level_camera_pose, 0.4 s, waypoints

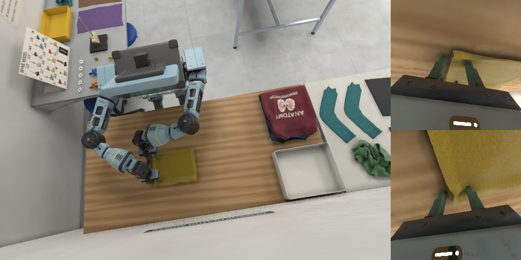R -359 1252 97, 15 96 -23, 98 -11 17, 48. L -380 1251 237, 17 89 -41, 98 -12 15, 48. Base. Camera 1270, -8 94 32, 100 9 0
R410813274515596477598489517048 L405813309517589459598488515048 B500500500

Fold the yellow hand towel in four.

R411814274515596477598489517011 L406814309517589459598488515010
